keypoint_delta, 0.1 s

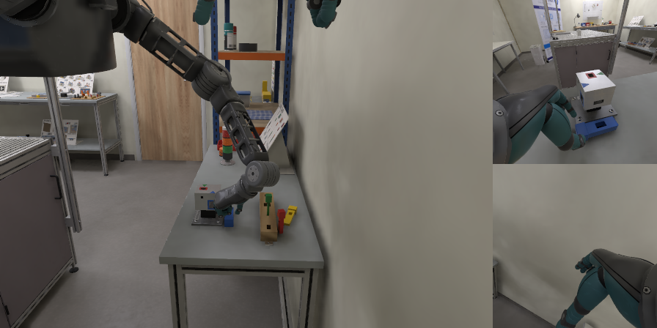R 15 -31 353, 0 100 0, 100 0 -3, 96, tips 15 -12 123, 21 106 124, 4 106 125, -13 107 122. L -49 499 927, 4 88 47, 100 -6 4, 23, tips 15 -20 124, 15 -74 125, 6 -44 74, -10 -40 66. Base. Camera 557, 0 34 94, 100 -1 0

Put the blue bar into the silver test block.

R500500500500500500500500500 L503502501488503497497498499t500500500i500500500m500500500r500500500 B500500500
